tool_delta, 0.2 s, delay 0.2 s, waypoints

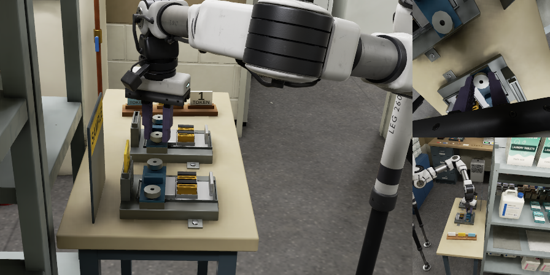R -72 453 925, -1 100 0, -97 -1 26, 25. Base. Camera 511, 2 44 90, 100 -5 0

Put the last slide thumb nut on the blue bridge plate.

R500501501500499605488 B500500500
